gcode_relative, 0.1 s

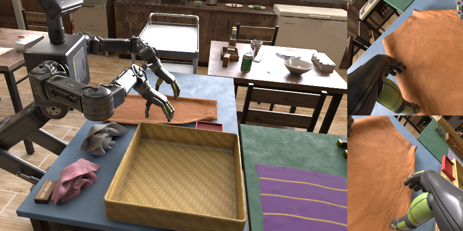R 459 -129 31, 1 0 -100, 100 -4 1, 83, tips 15 -2 124, 21 96 125, 4 96 125, -13 96 122, -28 97 106. L 489 77 29, 0 1 -100, -97 25 0, 83, tips 15 2 124, 21 -96 125, 4 -96 125, -13 -96 122, -27 -96 106. Base. Camera 494 -1165 667, 3 85 -52, 100 0 5

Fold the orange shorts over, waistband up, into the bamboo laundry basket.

T1 G91 G1 X-0.1 Y0.1 Z-0.4 A0.0 B0.0 C0.0 S82.6
T2 G91 G1 X-0.1 Y-0.3 Z-0.3 A0.0 B0.0 C0.0 S83.1
